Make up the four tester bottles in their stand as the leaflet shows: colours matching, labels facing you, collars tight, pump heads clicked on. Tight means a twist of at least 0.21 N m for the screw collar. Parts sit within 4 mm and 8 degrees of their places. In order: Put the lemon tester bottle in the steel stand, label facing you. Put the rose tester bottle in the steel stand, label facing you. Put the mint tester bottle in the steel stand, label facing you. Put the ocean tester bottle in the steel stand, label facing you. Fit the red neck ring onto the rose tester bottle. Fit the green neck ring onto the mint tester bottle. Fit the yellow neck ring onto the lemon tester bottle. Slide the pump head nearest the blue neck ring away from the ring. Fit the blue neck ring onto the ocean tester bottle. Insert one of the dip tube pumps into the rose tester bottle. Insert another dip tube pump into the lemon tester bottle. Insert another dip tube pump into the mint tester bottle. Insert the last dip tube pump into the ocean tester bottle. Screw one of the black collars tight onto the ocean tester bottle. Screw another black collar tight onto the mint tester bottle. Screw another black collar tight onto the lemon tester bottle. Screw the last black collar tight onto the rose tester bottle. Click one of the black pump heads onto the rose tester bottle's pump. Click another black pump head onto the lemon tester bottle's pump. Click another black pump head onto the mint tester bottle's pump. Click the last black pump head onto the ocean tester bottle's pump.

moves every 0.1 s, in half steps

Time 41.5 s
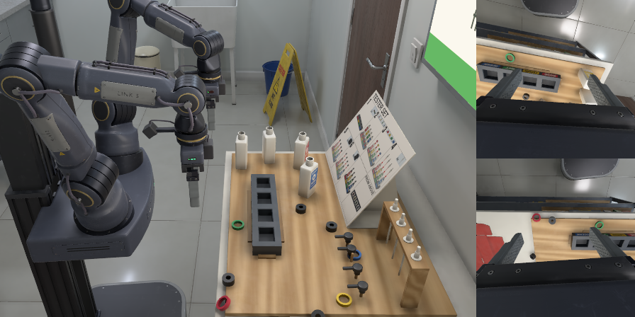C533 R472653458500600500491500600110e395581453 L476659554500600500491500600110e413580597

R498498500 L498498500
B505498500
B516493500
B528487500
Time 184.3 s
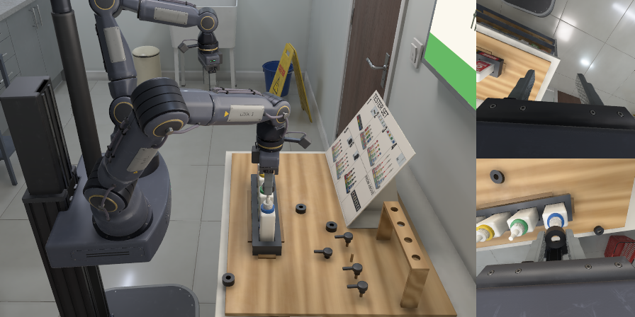C533 R516677491500600500492500400032e460594442 L471657612500600500468500595067e395583604

hold
hold
R500504500
R502510500
R502520500
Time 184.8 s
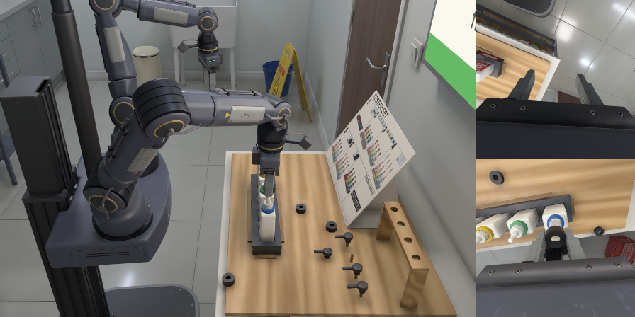C533 R517678491500600500492500400032e461594442 L471657612500600500468500595067e395583604

R500528498
R498534498e517514492
R498532498
R498526500
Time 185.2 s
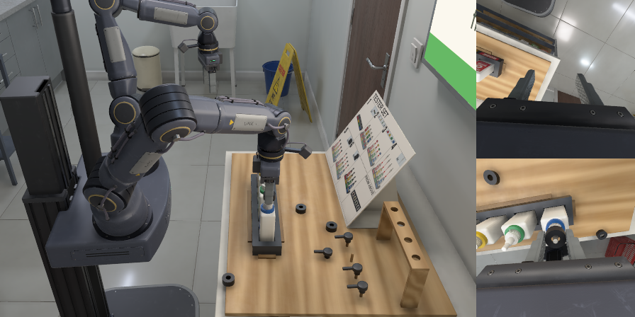C533 R517685491500600500492500400032e464597441 L471657612500600500468500595067e395583604

R498516500
R498512500
R498510500
hold
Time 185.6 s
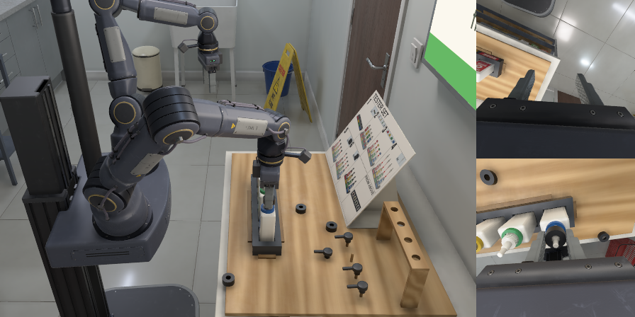C533 R517688491500600500492500400032e465598442 L471657612500600500468500595067e395583604

hold
hold
hold
R498500498500526500500
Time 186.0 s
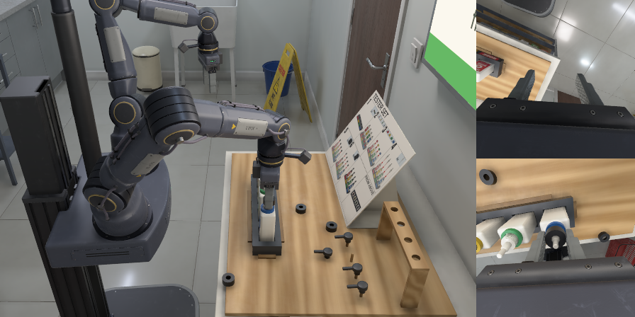C533 R517688491500600500492500400032e465598442 L471657612500600500468500595067e395583604

R498500498500558500500
R498500498500590498500
R498500500500608498500
R498500500502618500500
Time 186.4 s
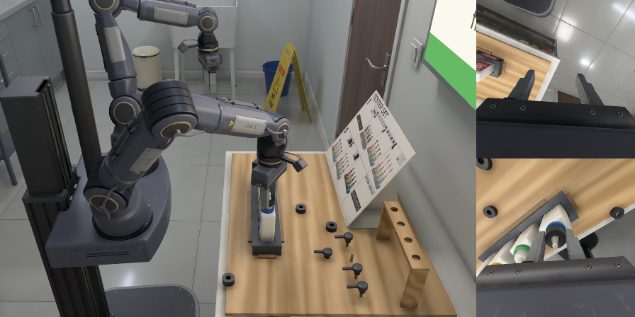C533 R517688491500600500439500421032e464595445 L471657612500600500468500595067e395583604

R500502500502622500500
R500502500500622500500
R498502500500622500500
R498502500500620498500
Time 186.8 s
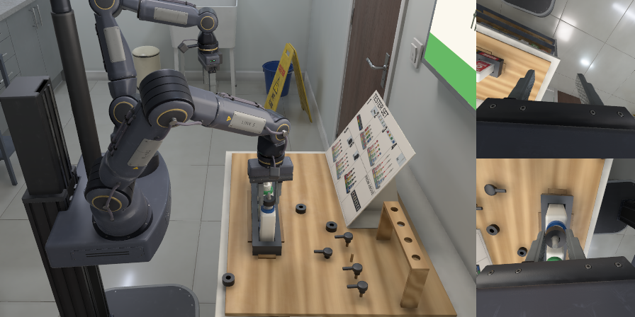C533 R517688491500600500400500498032e462592449 L471657612500600500468500595067e395583604

R498502498500620498500
R498502498500622500500
R498502500500622500500
R500502500500620500500
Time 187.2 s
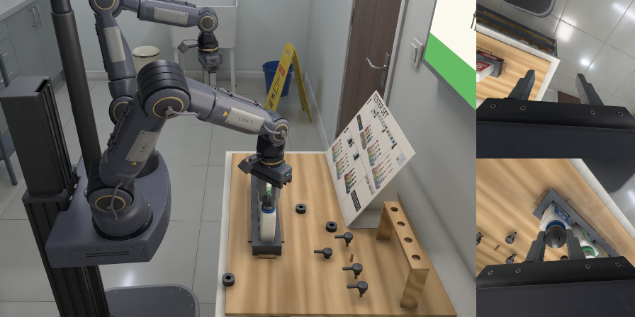C533 R517688491500600500435500576032e460589454 L471657612500600500468500595067e395583604

R498502498500620500500
R498500498500622500500
R498498498500624500500
R498498498500622500500
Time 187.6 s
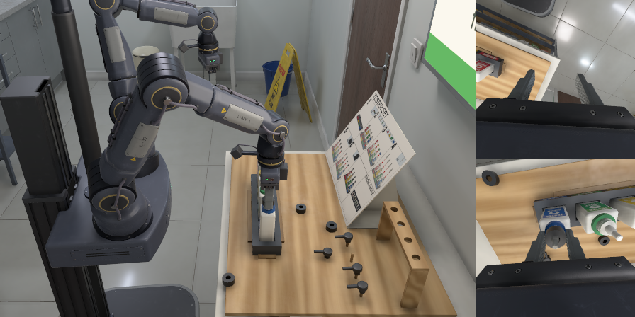C533 R517689491500600500516500599032e459588459 L471657612500600500468500595067e395583604

R498498500500622500500
R498500500500620500500e498496519
R498500500500622500500
R498500500502620500500
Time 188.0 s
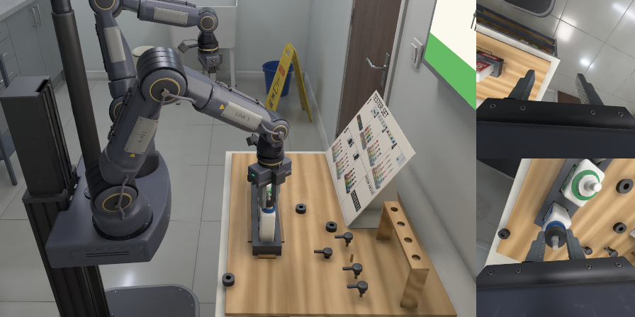C533 R517689491500600499587500550032e458586464 L471657612500600500468500595067e395583604

R500498500502622500500
R500498500502622500500
R500498500500618500500
R498498498500598498500
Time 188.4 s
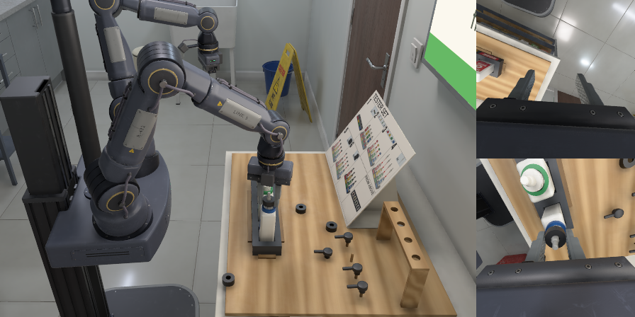C533 R517689491500600500594500466032e457585470 L471657612500600500468500595067e395583604

R498498498500572498500
R498498498500538500500
hold
hold
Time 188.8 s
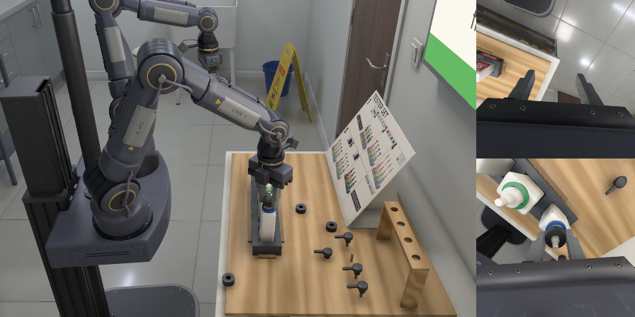C533 R517689491500600500577500437032e456585473 L471657612500600500468500595067e395583604

hold
R498500500500500500510
hold
hold
hold
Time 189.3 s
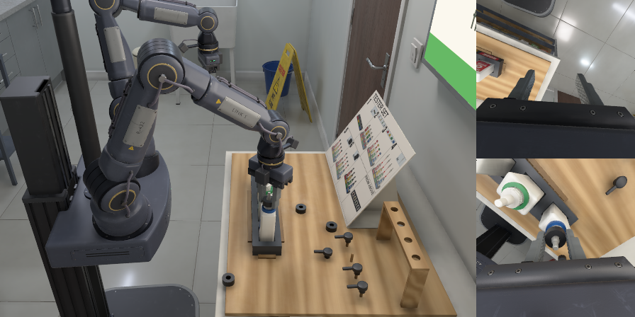C533 R517689491500600499577500437040e456585473 L471657612500600500468500595067e395583604

hold
hold
R500498498502486498500
R498498498502462498500
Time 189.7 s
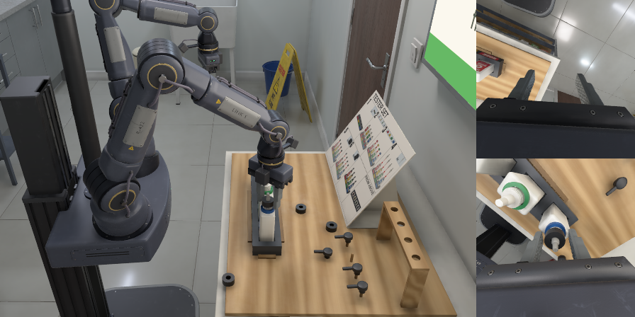C533 R517689491500600500580500440042e456585472 L471657612500600500468500595067e395583604

R498498498500434500500
R498500498500406500500
R498500498500392500500
R498500498500388500500
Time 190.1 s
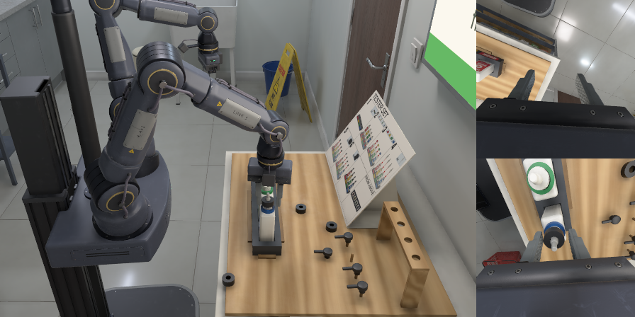C533 R517689491500600500600500496042e457585468 L471657612500600500468500595067e395583604

R498498498500386500500
R498498498500384500500
R498498498500386500500
R498500498500388500500
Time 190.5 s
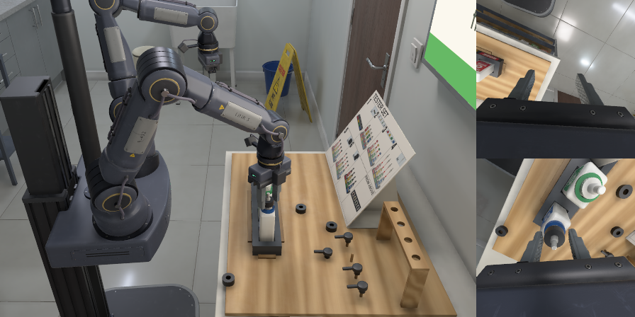C533 R517689491500600500570500572042e458587462 L471657612500600500468500595067e395583604

R500500498500386500500
R498500500500384500500
R498498500500388500500
R498498498500388500500
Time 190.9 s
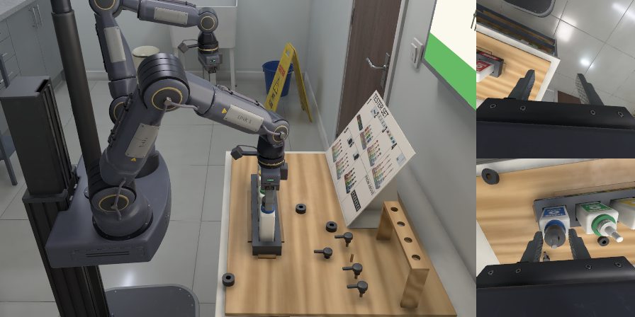C533 R517689491500600500493500600042e460588458 L471657612500600500468500595067e395583604

R498498498500388500500
R498500498500386500500
R498500498500388500500e509512474
R498500498500388500500
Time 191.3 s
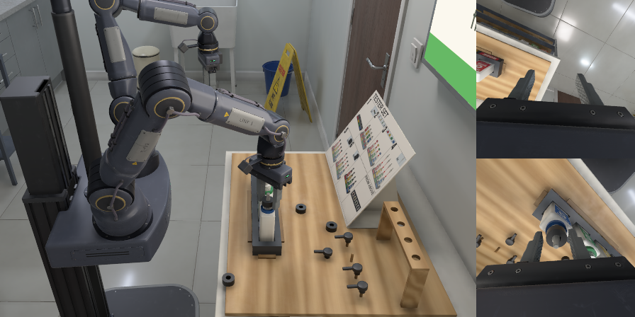C533 R517689491500600500422500562042e461590453 L471657612500600500468500595067e395583604

R498498500500388500500
R500498500500386498500
R500498498500386498500
R498500498500384500500
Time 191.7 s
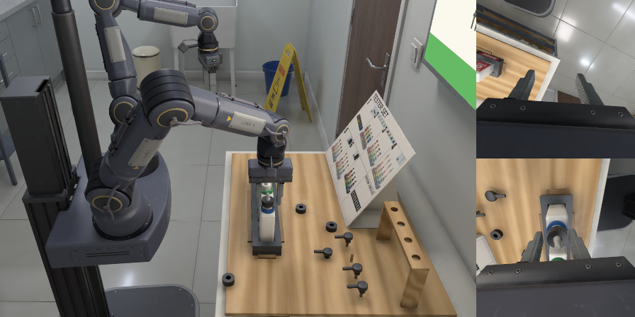C533 R517689491500600500401500485042e462593449 L471657612500600500468500595067e395583604

R498500500500386500500
R498498500500386500500
R498498498500388500500
R498498498500386500500
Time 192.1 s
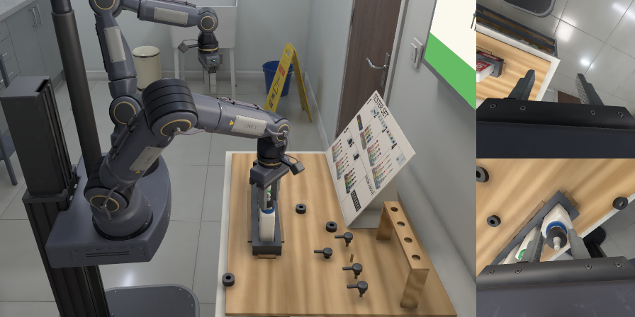C533 R517689491500600500444500417042e464595445 L471657612500600500468500595067e395583604

R498500500500398500500
R498500500500420500500
R498500500500448500500
R498498498500478500500
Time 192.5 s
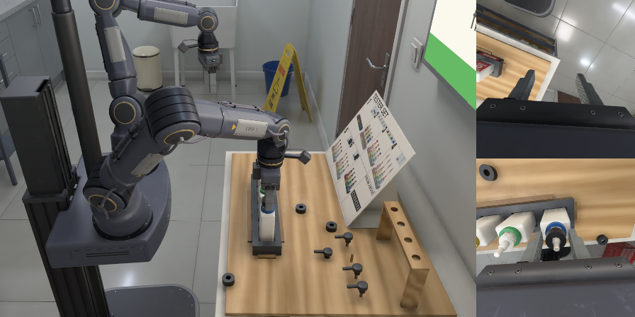C533 R517689491500600500500500400042e465598442 L471657612500600500468500595067e395583604

hold
hold
hold
R500498500500500500477
hold
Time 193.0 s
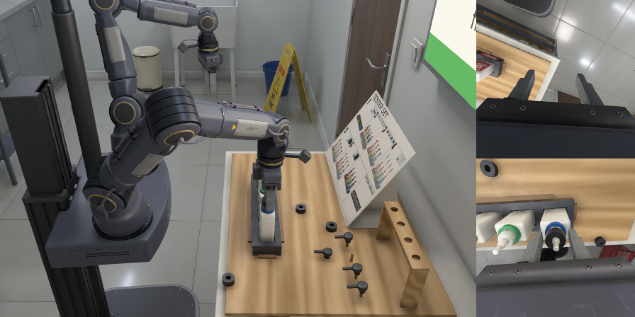C533 R517689491500600500503500400042e465598442 L471657612500600500468500595067e395583604

hold
hold
hold
hold
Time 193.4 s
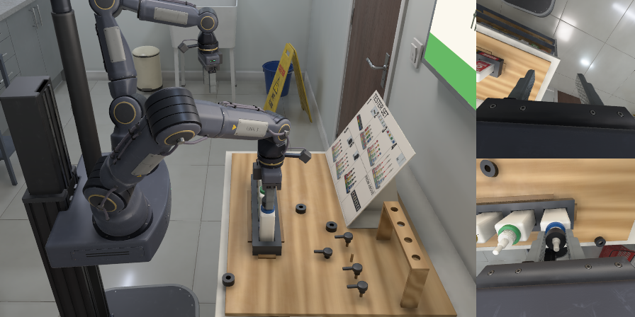C533 R517689491500600500503500400032e466598442 L471657612500600500468500595067e395583604

R498500498500514498500
R498500498500540498500
R498500500502572500500e495494507
R498500500502600500500
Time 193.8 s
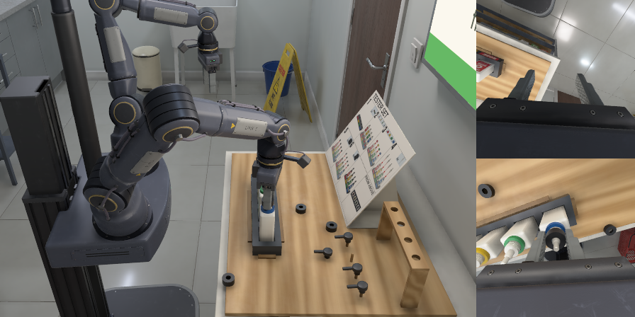C533 R517689490500600500466500406032e465597443 L471657612500600500468500595067e395583604

R498500500500616500500
R498500502500618500500
R498500502502620498500
R498500500502622498500
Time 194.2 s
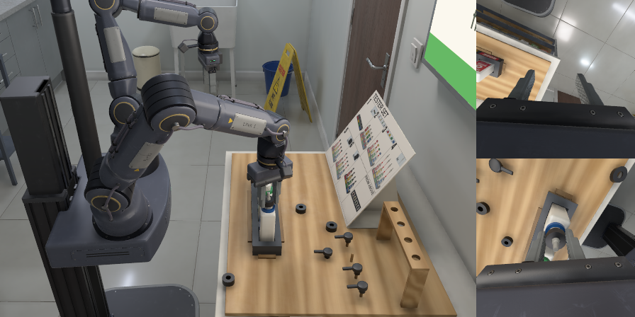C533 R517689490500600499406500466032e463594447 L471657612500600500468500595067e395583604

R498500500502624498500
R500500502502620498500
R500500502502620498500
R500500500502620498500
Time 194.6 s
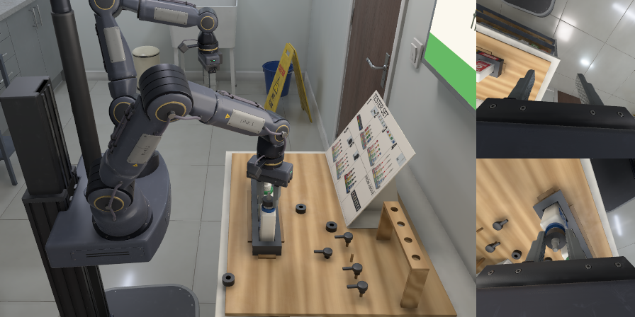C533 R517689491499600500414500551032e461591452 L471657612500600500468500595067e395583604

R500500500500622498500
R502500500500620498500
R502500500500620498500
R500502498500620498500
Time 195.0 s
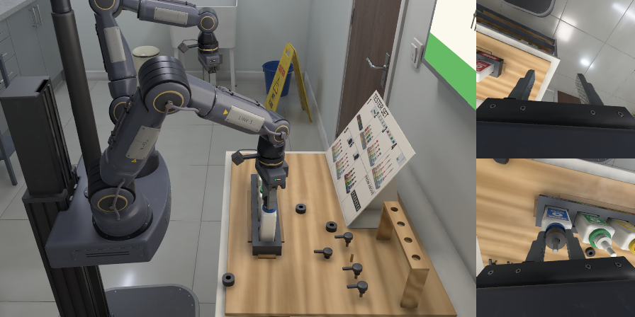C533 R517689491499600500485500599032e460589457 L471657612500600500468500595067e395583604

R500500498500624498500
R500500498500620498500e496492517
R498500498500620498500
R498500498500620498500
